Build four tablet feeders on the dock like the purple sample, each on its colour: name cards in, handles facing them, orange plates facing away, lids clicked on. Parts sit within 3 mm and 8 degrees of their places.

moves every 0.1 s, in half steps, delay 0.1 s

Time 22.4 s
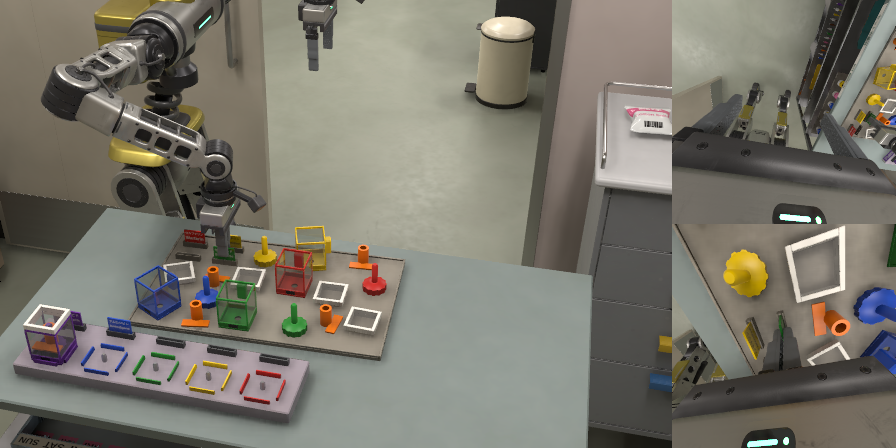C533 R442769630500600501479501402002e379680629 L490704720500600500476500403110e484657792

R498446494
R496430485
R493424465
R486428442
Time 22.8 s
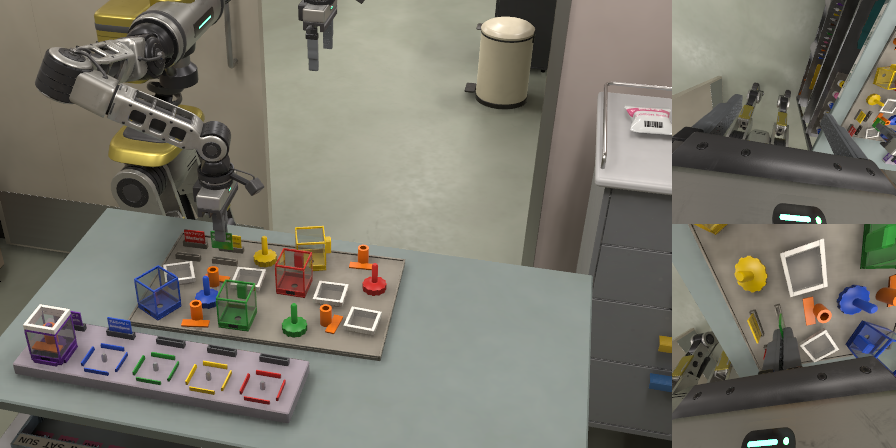C533 R441757627500600500480500402002e377673632 L490704720500600500476500403110e484657792

R479448414500502500500
R474468395
R470488382
R468498374498502501500
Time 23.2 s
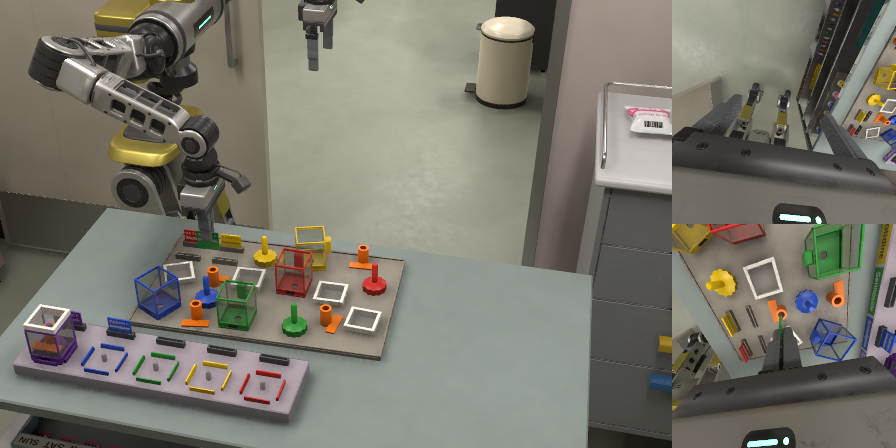C533 R437747608500600501479501402002e374669634 L490704720500600500476500403110e484657792

R468502372
R471500375
R476502401
R481502430e518574483
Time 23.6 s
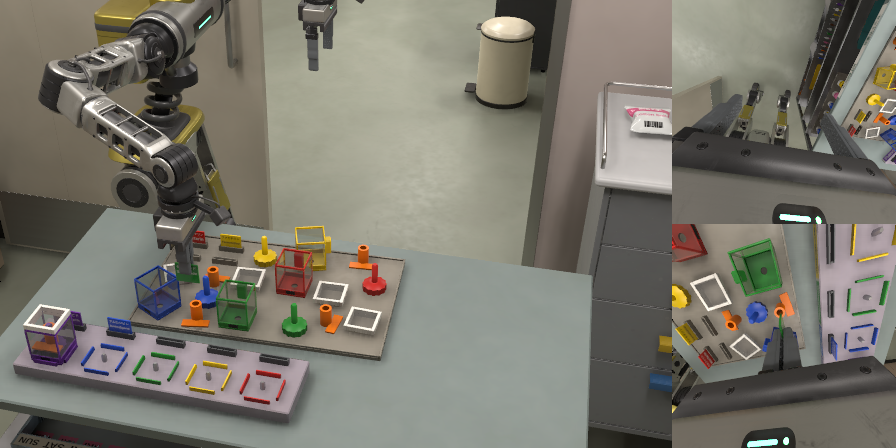C533 R430747582500600501478501403002e377678630 L490704720500600500476500403110e484657792

R485500442e519592487
R485502444498502501500e536612488
R484512448e554596492
R491516453
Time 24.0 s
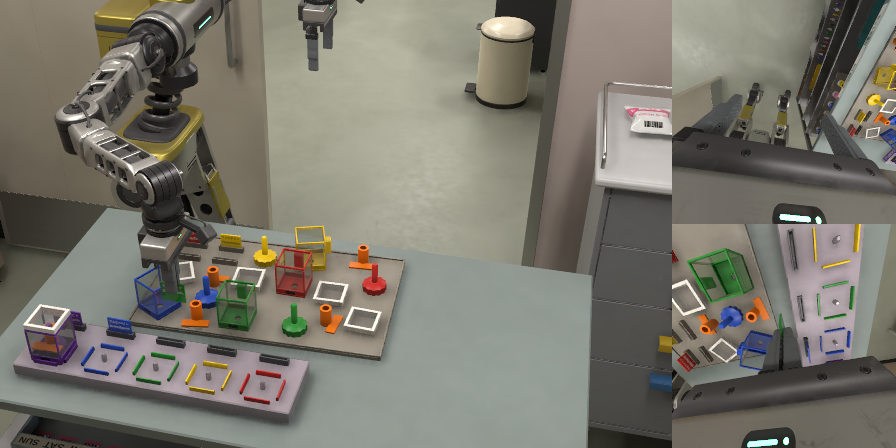C533 R427747569501600501477501403002e382697627 L490704720500600500476500403110e484657792

R494520462499502502500
R497532474
R498540484
R500536492
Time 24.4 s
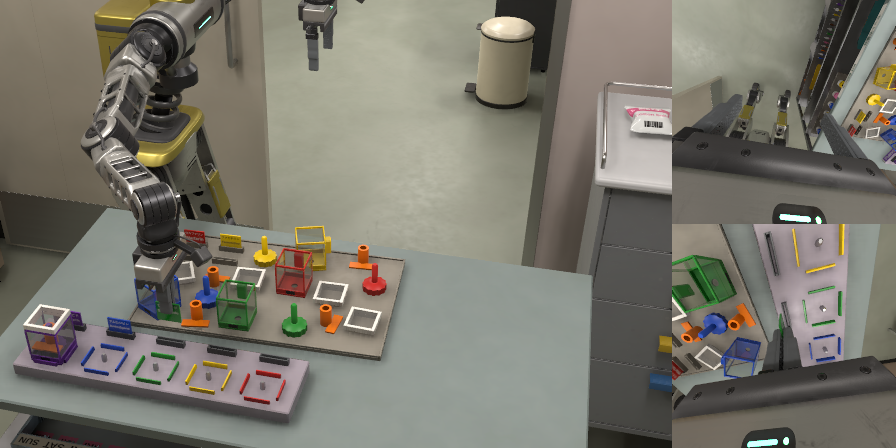C533 R425754562500600501476500403002e395706627 L490704720500600500476500403110e484657792

R499526498
R500512500
hold
hold
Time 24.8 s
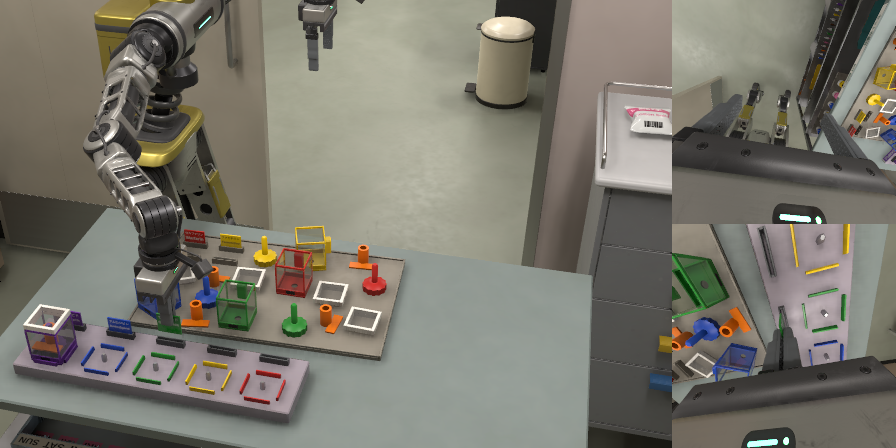C533 R425757562499600500476500403002e395708627 L490704720500600500476500403110e484657792

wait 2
R500504500
R499510498
R500518500
R500522500
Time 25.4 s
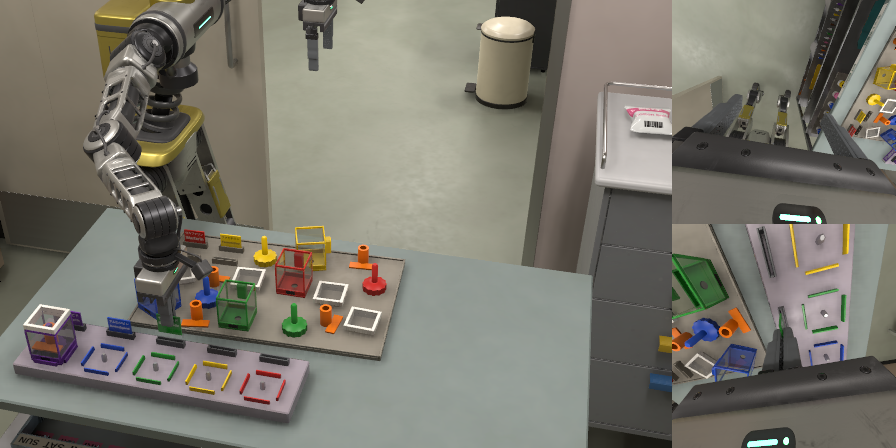C533 R425758562500600500476500403002e395708627 L490704720500600500476500403110e484657792

R500524500
R500524500
R500520500
R502514499
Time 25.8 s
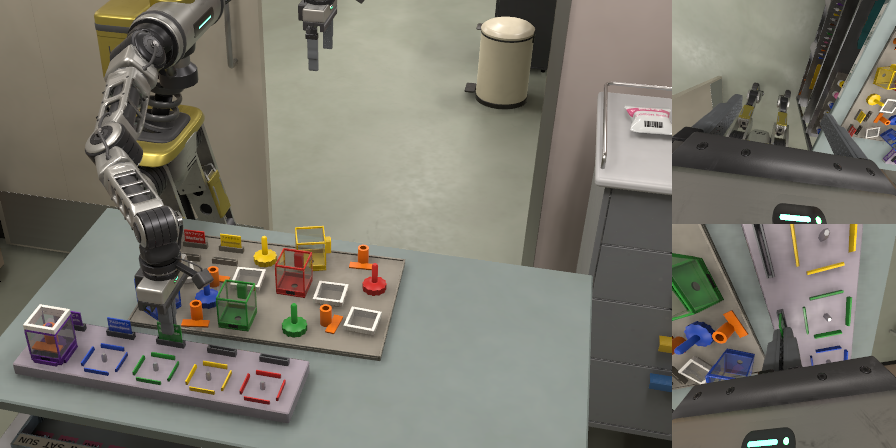C533 R425763562499600500476500403002e395709627 L490704720500600500476500403110e484657792

R502506499
hold
hold
hold
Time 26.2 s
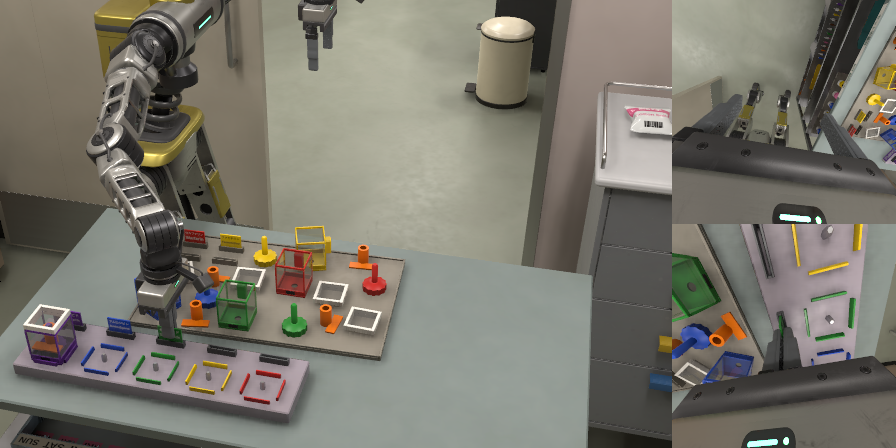C533 R425764562499600500476500403002e395710628 L490704720500600500476500403110e484657792

R500502500500500500513
hold
R500502500
hold
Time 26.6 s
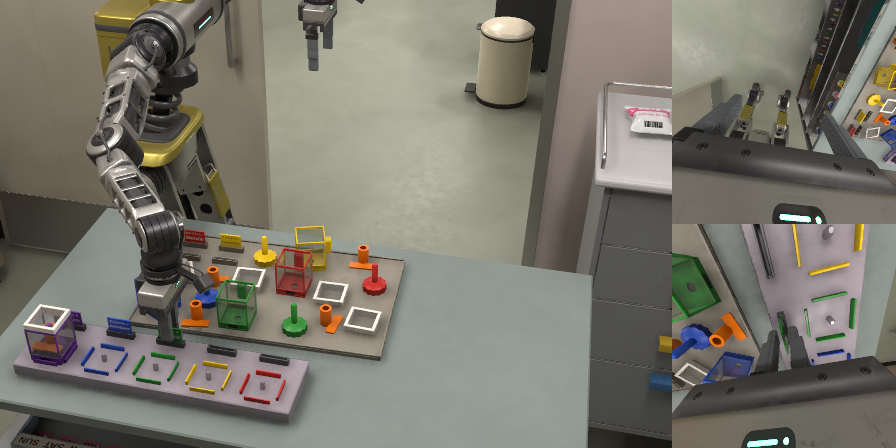C533 R425765562499600500476500403015e395710628 L490704720500600500476500403110e484657792

hold
hold
hold
hold
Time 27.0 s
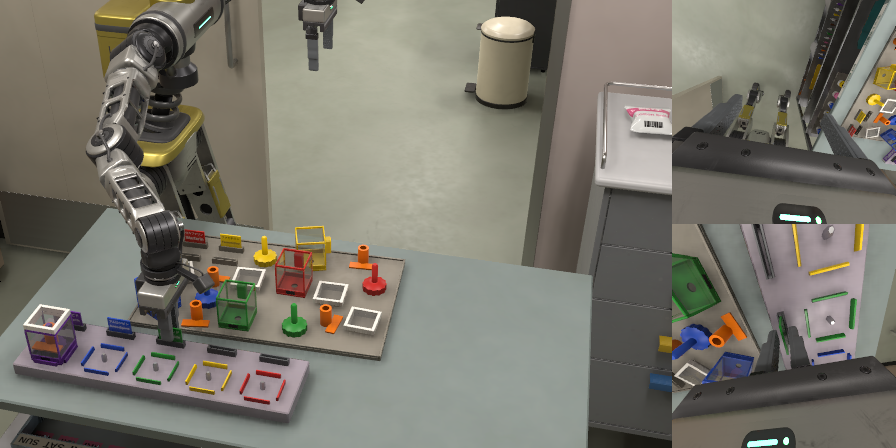C533 R425765562499600500476500403015e395710628 L490704720500600500476500403110e484657792

hold
hold
R500498500
R500486500
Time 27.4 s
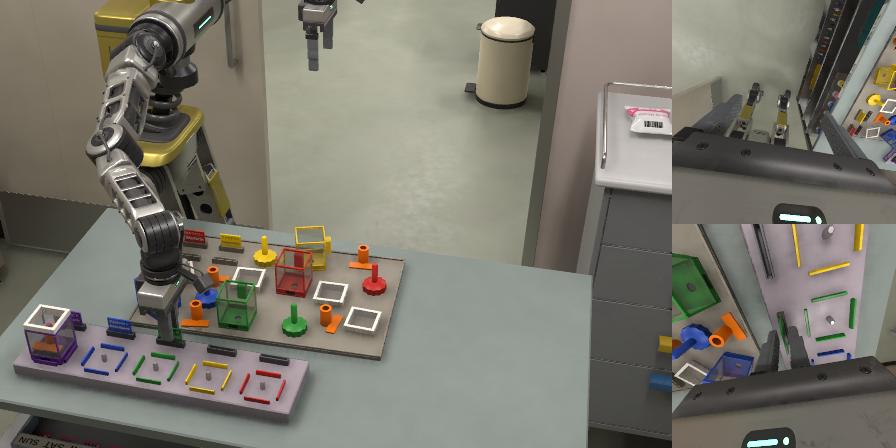C533 R425765562499600500476500403015e395710628 L490704720500600500476500403110e484657792

R502472499
R500460500
R501456502
R504466514499508498500
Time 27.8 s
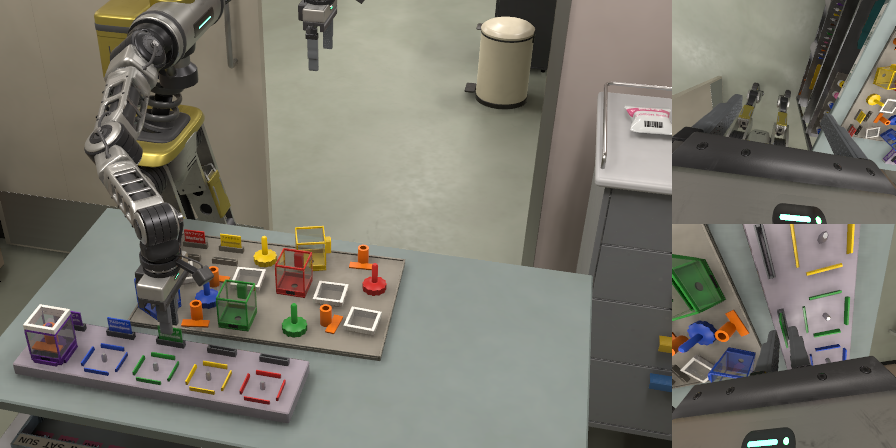C533 R425760562499600500476500403015e395708627 L490704720500600500476500403110e484657792

R506480530499518496511
R508492537499522496500
R510496537499520496500
R514498538499518496500e465402501
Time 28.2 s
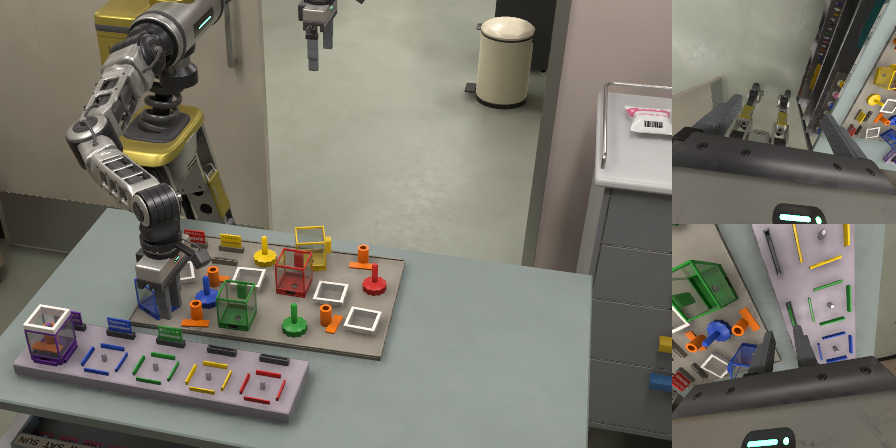C533 R426754567501600499466499406026e385703627 L490704720500600500476500403110e484657792

R515500540501520496500e483392507
R510500547499528496511e490402511
R519500571497542495500
R524498597495556491511
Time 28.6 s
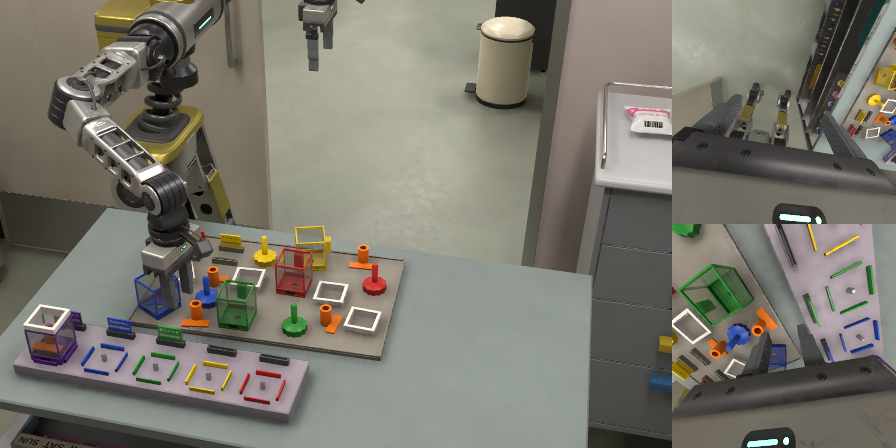C533 R429755576503600498452499412037e380683628 L490704720500600500476500403110e484657792

R527500615494566491500
R528500621494568491512
R530500620492568494500
R529498615492566494500e547420535
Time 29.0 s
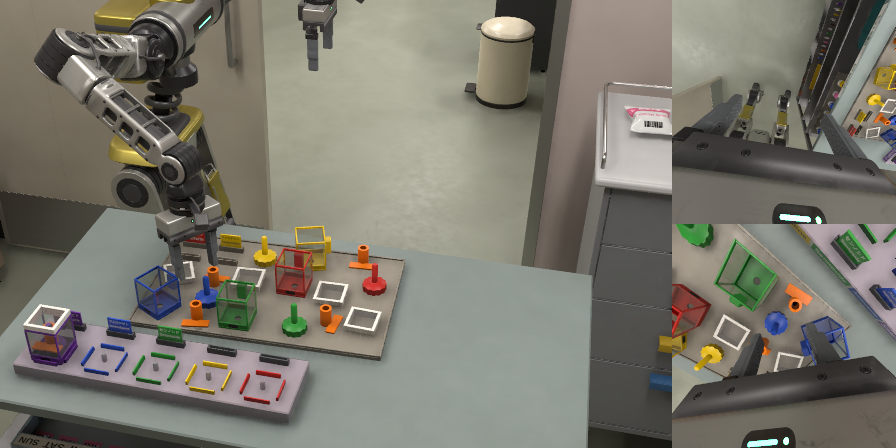C533 R435755598506599490418499442060e378663635 L490704720500600500476500403110e484657792

R528498613491564496500e570422539
R527500611491564498500e586432541
R524502605493560498500e571462527
R521504596494554500500e542496503
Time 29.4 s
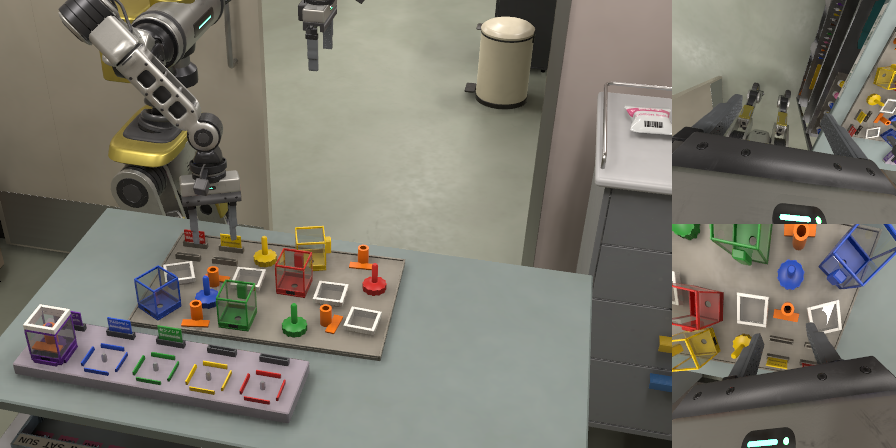C533 R441754625501598480400499491060e395645645 L490704720500600500476500403110e484657792

R516512574494544500500e526522483
R511524551496532499500e522536473
R507530527498518499500e516536473
R503528510500508500500e506534476
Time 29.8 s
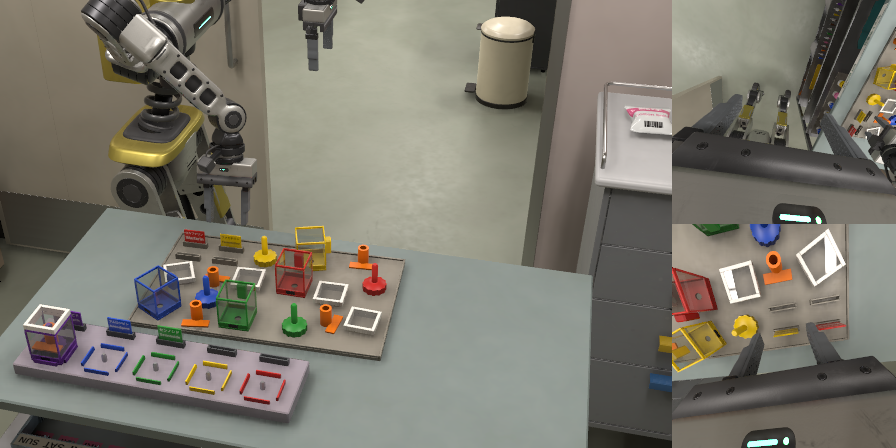C533 R444757639496597476401500517060e400649642 L490704720500600500476500403110e484657792

R499518502e500522484
hold
hold
R500508500
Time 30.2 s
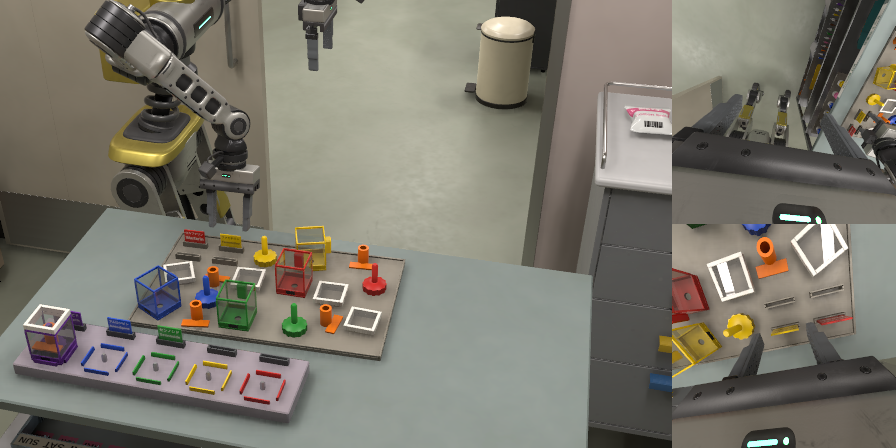C533 R444761640495597477402500521060e401654639 L490704720500600500476500403110e484657792

R501516502
R501526502
R500532500
R500530500
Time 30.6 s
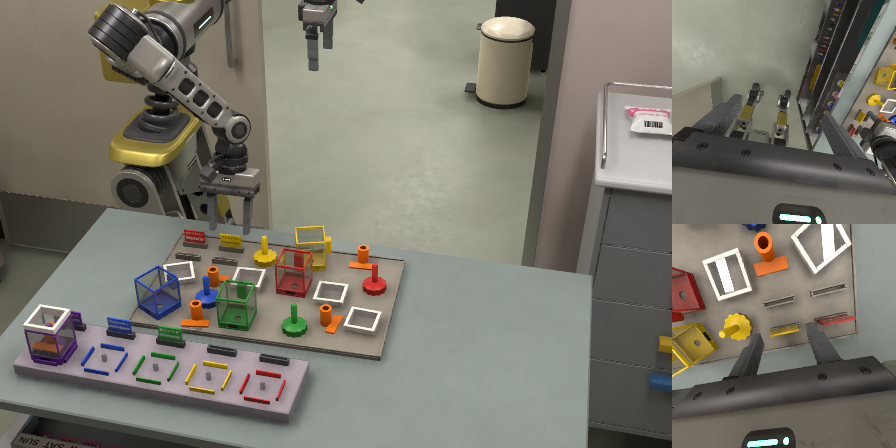C533 R444764641495597477402500521060e403656637 L490704720500600500476500403110e484657792

R500522500
R500510500
hold
hold
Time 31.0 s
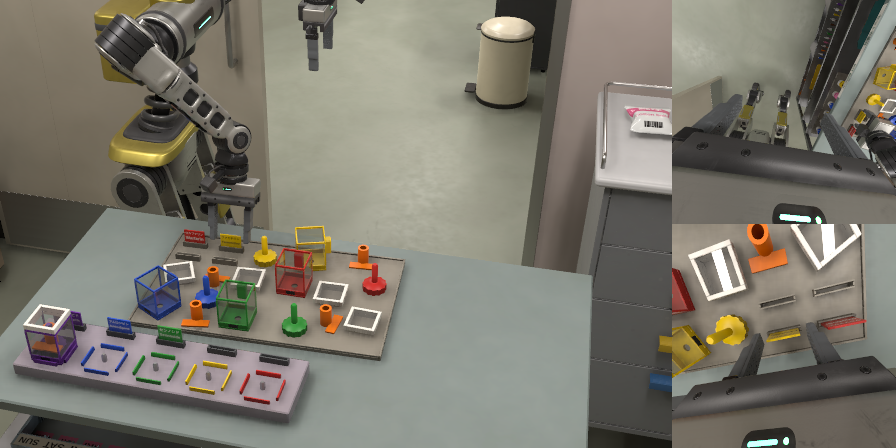C533 R444769641495597477402500521060e405660636 L490704720500600500476500403110e484657792

R500500500500502500479
hold
R500500500500500500500
hold
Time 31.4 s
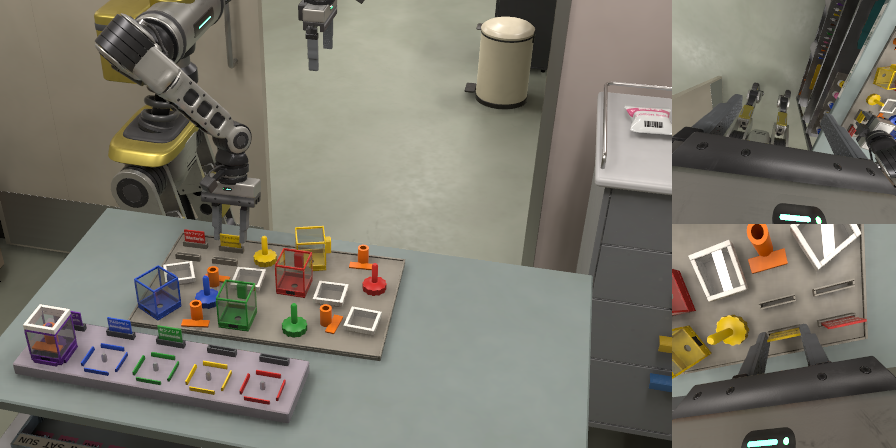C533 R444769640495597477402500521043e405660636 L490704720500600500476500403110e484657792

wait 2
Re490508494
Re473528482
Re458546474
Re453556473
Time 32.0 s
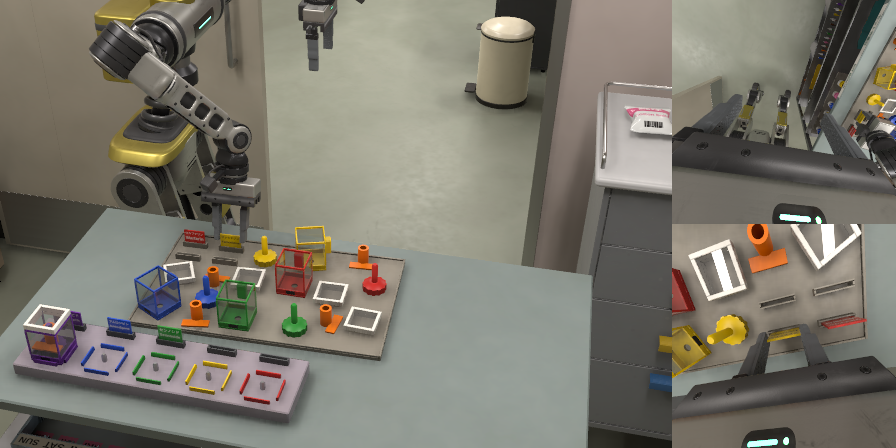C533 R444769641495597477402500521043e402662634 L490704720500600500476500403110e484657792

Re454560475
Re457562478
Re460562484
R500502500e466564488
